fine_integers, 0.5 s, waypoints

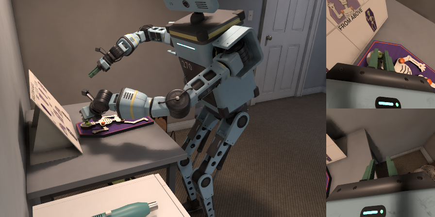R 532 -458 150, 77 -11 -63, -14 -99 -1, 31. L 648 -45 57, 25 -71 -65, -94 -34 1, 15. Base. Camera 835 1147 598, -41 -83 -39, -90 43 2
53192,-45836,15050,27802,-2051,13231,3133,64810,-4500,5739,20349,-14287,9263,1508,0,0,0

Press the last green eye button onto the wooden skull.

53192,-45843,15050,27802,-2052,13231,3133,64806,-4512,4564,20350,-14289,9263,2,22,10,3
